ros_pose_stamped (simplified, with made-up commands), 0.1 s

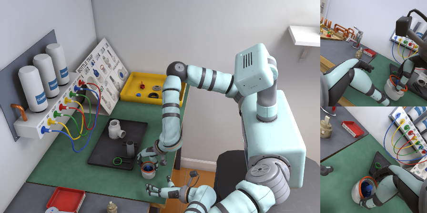R 490 -8 55, 0 0 -100, 96 -28 0, 57, tips 13 3 104, 18 73 105, 3 72 105. L 436 69 51, 54 -78 -31, -82 -57 0, 80, tips 13 7 104, 18 -86 105, 3 -86 105. Base. Camera 343 818 991, 9 -80 -60, -99 -11 0
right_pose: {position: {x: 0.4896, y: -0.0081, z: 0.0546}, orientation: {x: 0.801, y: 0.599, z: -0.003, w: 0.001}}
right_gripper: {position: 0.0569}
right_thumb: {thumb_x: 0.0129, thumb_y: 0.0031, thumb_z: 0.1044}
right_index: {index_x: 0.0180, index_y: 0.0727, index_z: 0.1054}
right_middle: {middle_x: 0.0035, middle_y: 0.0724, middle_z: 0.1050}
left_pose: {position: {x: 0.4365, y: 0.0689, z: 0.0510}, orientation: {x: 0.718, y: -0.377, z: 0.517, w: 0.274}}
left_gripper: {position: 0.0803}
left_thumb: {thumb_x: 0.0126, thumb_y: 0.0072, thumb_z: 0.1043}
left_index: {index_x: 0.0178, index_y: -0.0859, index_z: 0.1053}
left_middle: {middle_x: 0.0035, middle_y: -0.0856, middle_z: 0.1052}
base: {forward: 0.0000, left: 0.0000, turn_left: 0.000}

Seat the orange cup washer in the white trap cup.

right_pose: {position: {x: 0.4896, y: -0.0084, z: 0.0526}, orientation: {x: 0.801, y: 0.599, z: -0.004, w: -0.003}}
right_gripper: {position: 0.0423}
right_thumb: {thumb_x: 0.0130, thumb_y: 0.0086, thumb_z: 0.1046}
right_index: {index_x: 0.0178, index_y: 0.0693, index_z: 0.1055}
right_middle: {middle_x: 0.0035, middle_y: 0.0703, middle_z: 0.1048}
left_pose: {position: {x: 0.4366, y: 0.0689, z: 0.0509}, orientation: {x: 0.718, y: -0.377, z: 0.517, w: 0.273}}
left_gripper: {position: 0.0801}
left_thumb: {thumb_x: 0.0128, thumb_y: 0.0072, thumb_z: 0.1046}
left_index: {index_x: 0.0178, index_y: -0.0859, index_z: 0.1055}
left_middle: {middle_x: 0.0034, middle_y: -0.0849, middle_z: 0.1052}
base: {forward: -0.0001, left: 0.0000, turn_left: 0.000}
